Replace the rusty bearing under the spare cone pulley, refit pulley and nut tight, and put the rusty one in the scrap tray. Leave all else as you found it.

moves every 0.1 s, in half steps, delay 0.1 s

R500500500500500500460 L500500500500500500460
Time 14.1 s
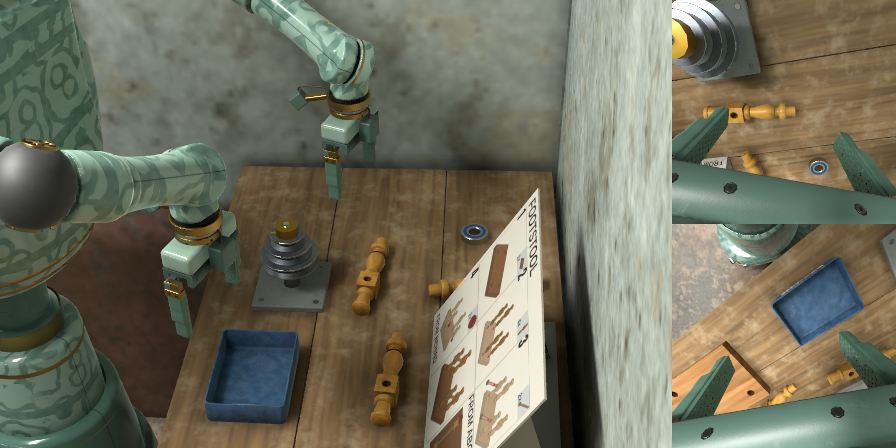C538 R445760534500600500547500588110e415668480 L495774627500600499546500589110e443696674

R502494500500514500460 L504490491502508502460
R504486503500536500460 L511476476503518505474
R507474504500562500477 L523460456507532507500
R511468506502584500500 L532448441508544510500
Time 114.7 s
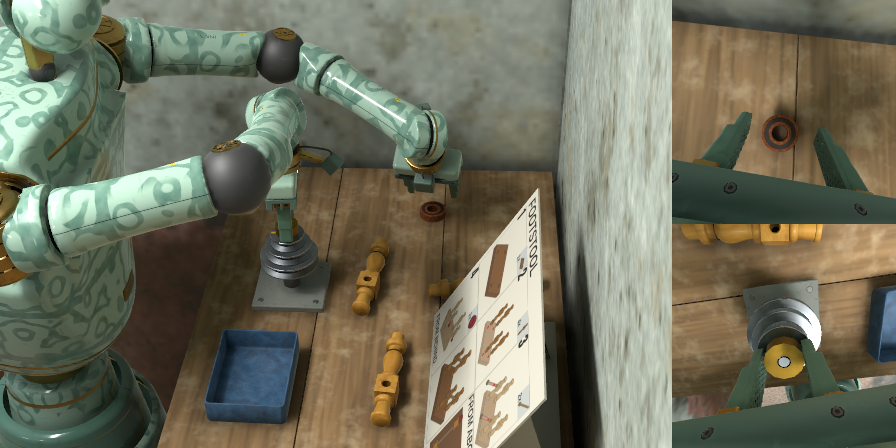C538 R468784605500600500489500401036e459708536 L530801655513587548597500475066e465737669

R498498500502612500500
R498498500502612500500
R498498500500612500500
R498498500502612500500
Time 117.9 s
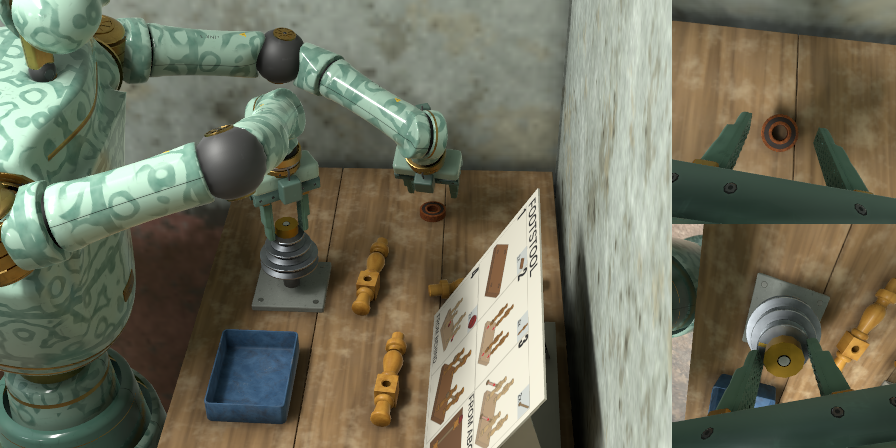C538 R468784605501600500586499551047e458703538 L530801655513587548597500475066e465737669

R500498500500394500500
R498500500500394500500
R498500500500392500500
R498500500500392500500
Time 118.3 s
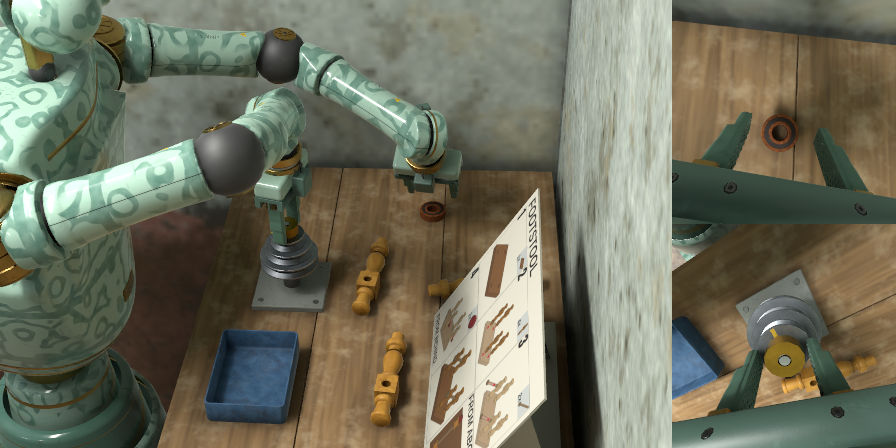C538 R468784605500600500526500596047e457702539 L530801655513587548597500475066e465737669

R500498500500398500500
R500498500500426500500
R498500500500458500477
R498500500500480500500
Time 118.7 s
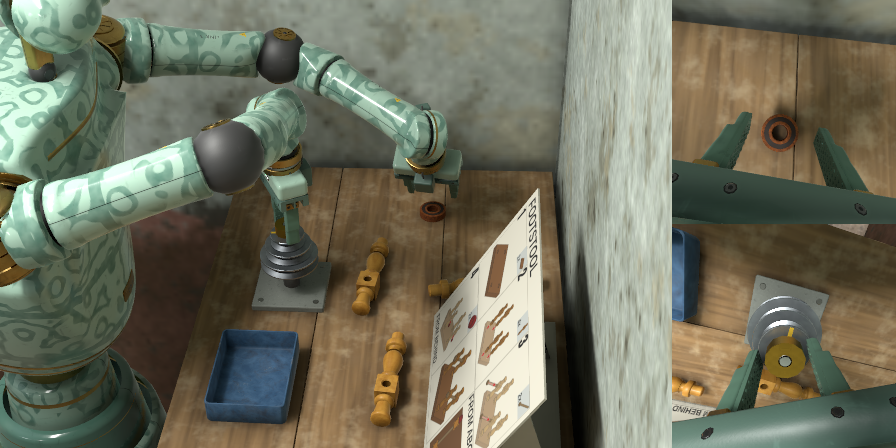C538 R468784605500600500459500591047e457701539 L530801655513587548597500475066e465737669

R498498502500498500500
R500498500500542500500
R500498500500584500500
R500498500500606500500
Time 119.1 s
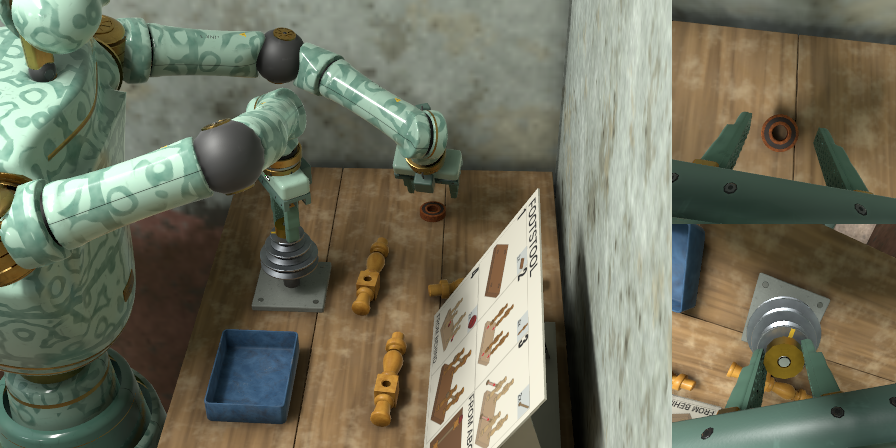C538 R468784605500600500461499592036e457701539 L530801655513587548597500475066e465737669

R500498498500612500500
R500498498500612500500
R498498498500612500500
R498498498500612502500
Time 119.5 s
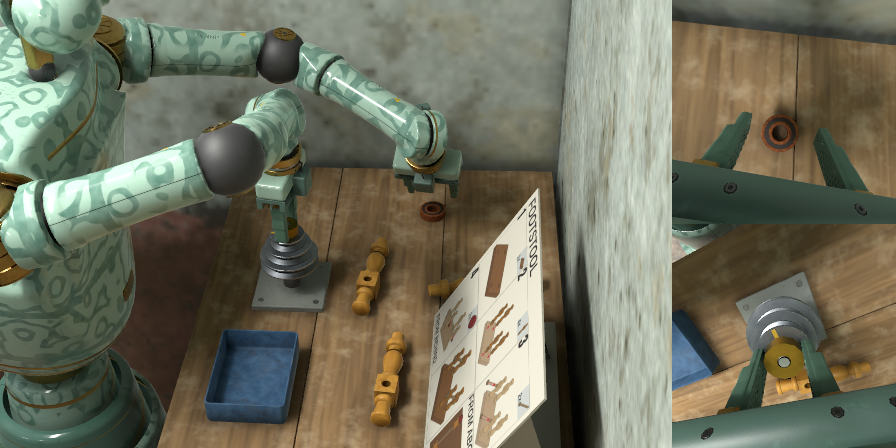C538 R468784605500600501538499593036e457702539 L530801655513587548597500475066e465737669

R498498498500612502500
R498498498500612502500
R498498498500612502500
R498498498500612502500
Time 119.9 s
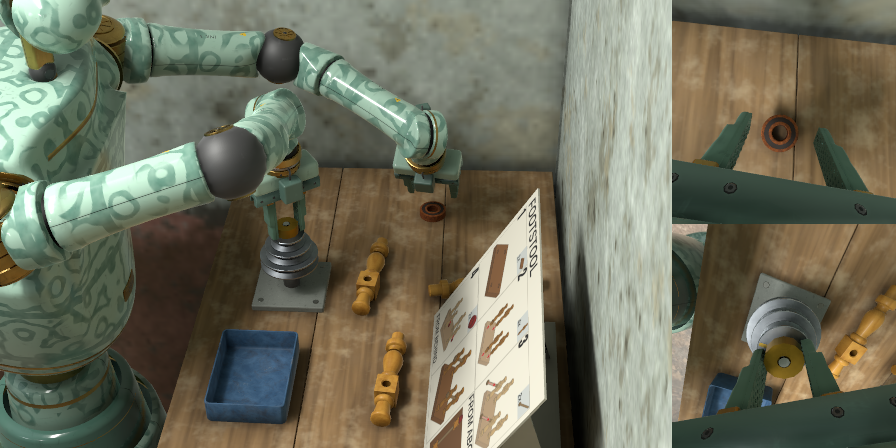C538 R468784605500600501593499537036e458703538 L530801655513587548597500475066e465737669

R498498498500612502500
R498498498500612502500
R498498498500612502500
R498498498500612502500
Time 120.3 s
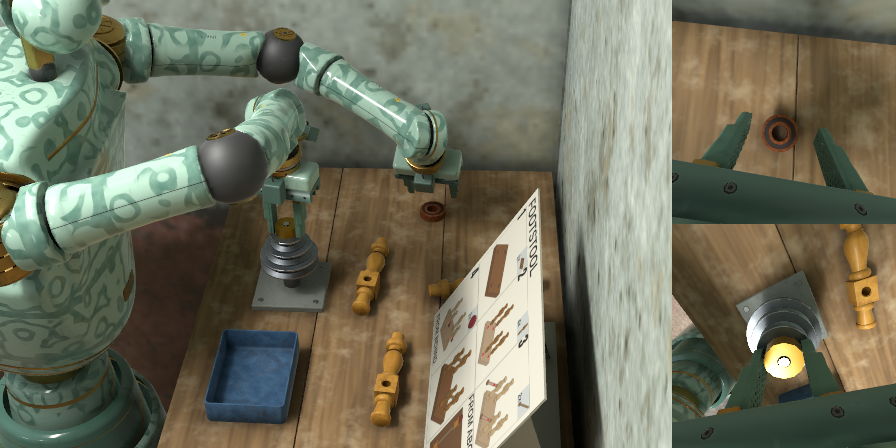C538 R468784605500600501591500458036e458704538 L530801655513587548597500475066e465737669

R498498498500612502500e504514493
R498498498500612502500
R498498500500612502500
R498498500502612502500
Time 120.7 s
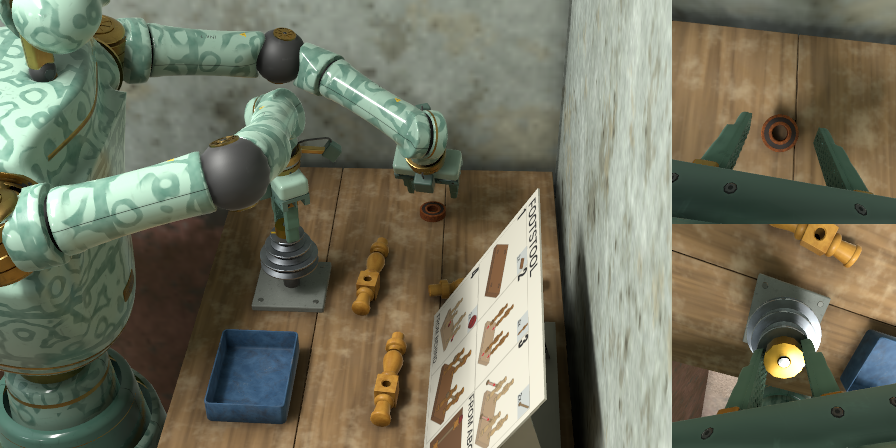C538 R468784605501600500533500406036e459706537 L530801655513587548597500475066e465737669

R498498500502612502500
R498498500502612502500
R498498500502612500500
R498498500500610500500
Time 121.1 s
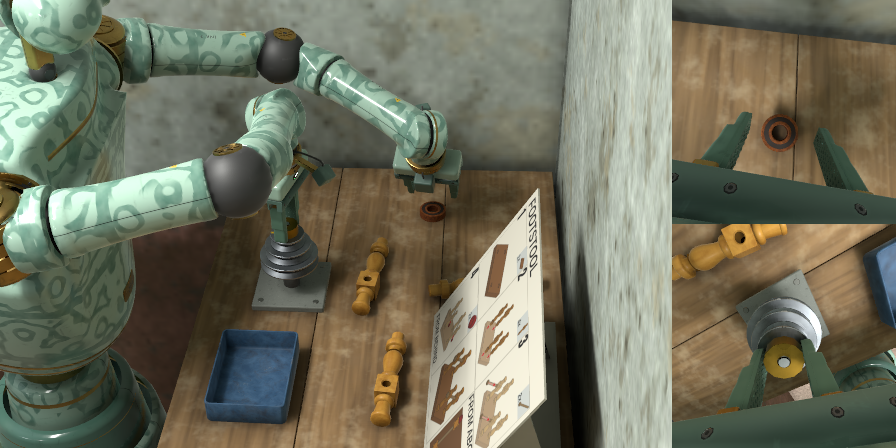C538 R468784605500600500464500407036e459709536 L530801655513587548597500475066e465737669

R498498500502610500500
R498498500502612500500
R498498500500606500500
R498498500500566500500
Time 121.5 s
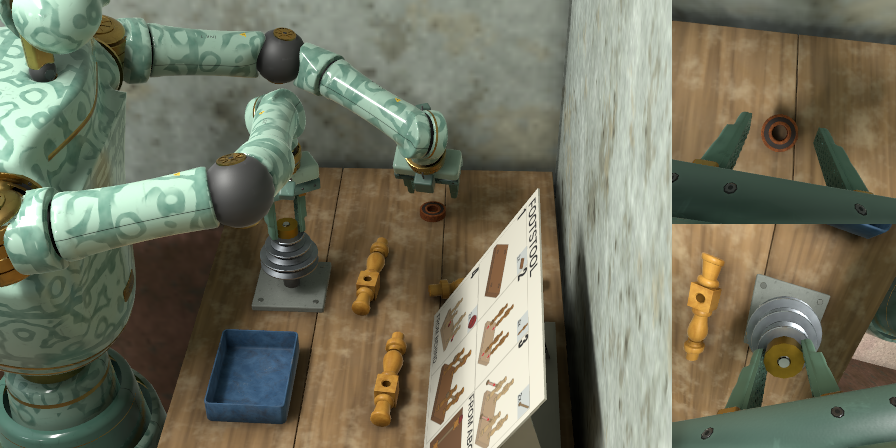C538 R468784605500600500404500471036e460712535 L530801655513587548597500475066e465737669

R498498500502526500500
hold
hold
R498498500500488500511
